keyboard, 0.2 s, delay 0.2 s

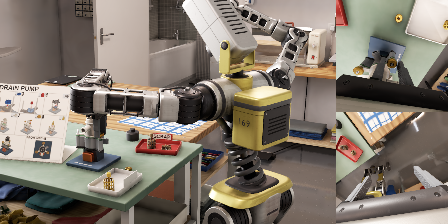R 257 345 2044, 0 100 0, 74 0 68, 110. L -245 570 1715, -3 100 3, -40 2 -92, 31. Base. Camera 704, 0 27 96, 100 0 0

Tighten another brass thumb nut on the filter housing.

L> d1 r1 s1 q22 l1
